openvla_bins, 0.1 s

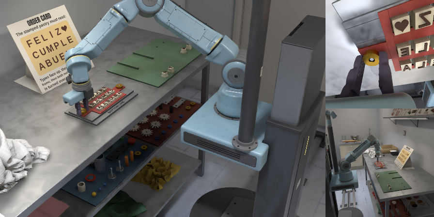R -289 -2 1572, 3 84 54, 61 -44 65, 25. Base. Camera 1739, -1 -84 -55

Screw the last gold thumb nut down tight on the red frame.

129 129 127 128 161 149 69 128 128 128
